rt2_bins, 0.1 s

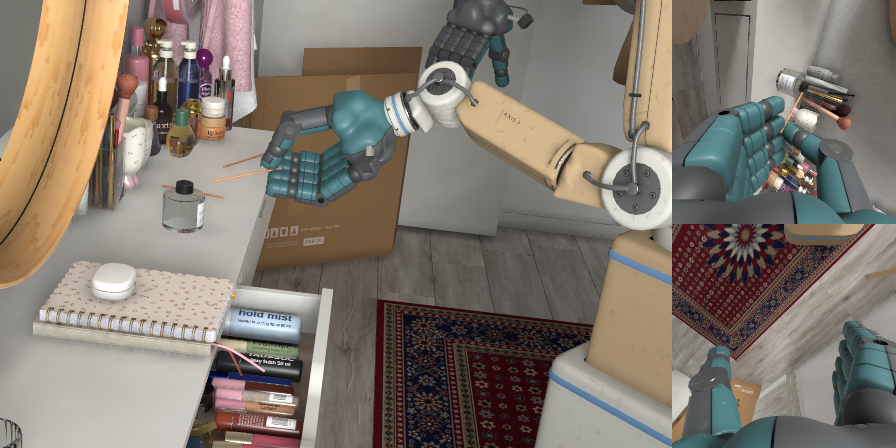R 662 -242 93, 0 0 -100, 0 100 0, 156, tips 0 -96 181, 43 93 184, 14 93 184, -14 93 184, -43 93 184. L 440 449 97, 65 55 -52, 22 52 83, 0, tips 0 11 180, 43 -10 183, 14 -10 183, -14 -9 183, -43 -9 183. Camera -623 1373 605, 66 -65 -39, -67 -74 11

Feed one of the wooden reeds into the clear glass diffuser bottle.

0 128 128 128 128 128 128 0 128 128 128 128 128 128 128 128 128 128 128 128 128 128 128 131 128 132 119 122 136 255 128 128 128 128 128 128 128 128 128 128 128 128 128 128 128
